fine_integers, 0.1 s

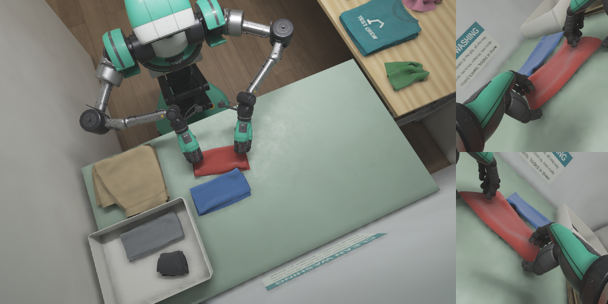R 550 -70 40, 20 2 -98, 98 8 20, 47, tips 15 16 124, 21 78 126, 4 78 126, -13 78 122, -27 80 109. L 589 116 39, 17 -10 -98, -86 47 -19, 47, tips 15 -16 125, 21 -78 126, 4 -78 126, -13 -78 122, -28 -80 109. Base. Camera 934 -54 1206, -27 9 -96, 39 92 -2
55038,-6954,3965,20344,21982,2247,4734,1526,1573,12442,2124,7776,12570,366,7840,12554,-1269,7838,12193,-2715,8041,10936,58889,11640,3941,-15461,26151,-2622,4728,1528,-1575,12452,2100,-7802,12550,371,-7805,12571,-1273,-7827,12192,-2768,-8020,10945,0,0,0

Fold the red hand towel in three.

55071,-6949,2622,20352,21954,2290,4330,1526,1674,12442,2124,7676,12570,366,7640,12554,-1270,7681,12192,-2716,7891,10937,58924,11633,2697,-15488,26117,-2731,4219,1528,-1775,12452,2100,-7602,12550,370,-7626,12472,-1274,-7670,12190,-2768,-7870,10945,1,-2,1
